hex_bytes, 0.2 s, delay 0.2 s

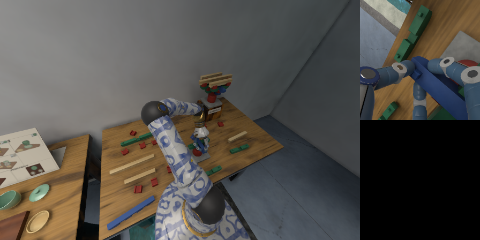R 148 654 404, 20 84 -50, -34 54 77, 22, tips 0 -17 146, 17 10 146, -18 10 146. Base. Head -24 45. Camera 802, 0 70 71, 100 0 0

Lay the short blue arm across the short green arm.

803805806800800800F34800800800800800800800800800800800800800800
